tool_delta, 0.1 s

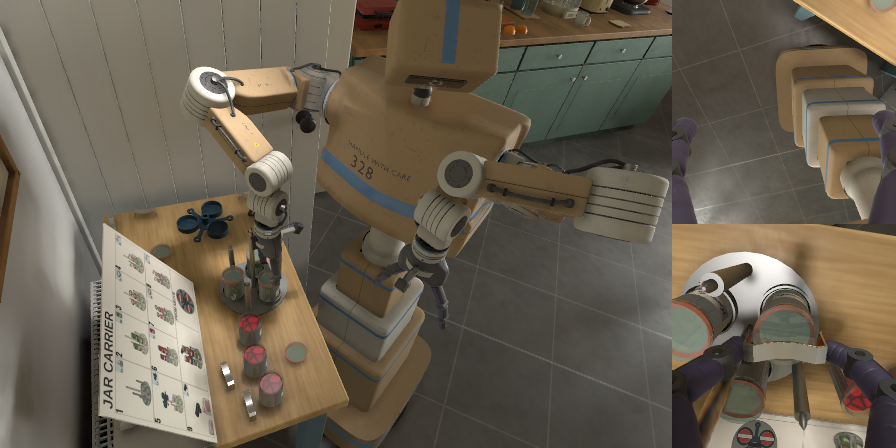R -82 846 677, 0 100 1, 46 1 -89, 53, tips 0 -34 145, 0 35 146. L 214 682 492, 0 100 0, -80 0 61, 126, tips 0 75 146, 0 -74 147. Base. Camera 955, 7 70 71, 99 -10 0

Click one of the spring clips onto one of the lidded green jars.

R500500512500500500485t500534488i500452479 L500500500500500500500 B500500500
